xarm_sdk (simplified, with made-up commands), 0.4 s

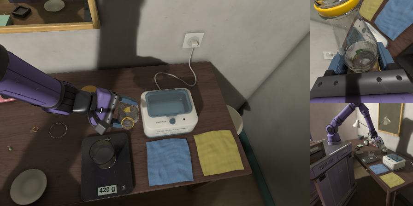R 274 -715 212, -61 -63 -49, -24 73 -64, 62. Camera 61 -540 739, 29 -42 -86, -75 -66 7
arm.set_servo_cartesian([274.2, -714.9, 211.7, -127.2, -36.3, 160.3])
arm.set_gripper_position(563)

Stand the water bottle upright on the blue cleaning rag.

arm.set_servo_cartesian([222.9, -720.3, 242.3, -134.3, -48.0, 175.4])
arm.set_gripper_position(546)
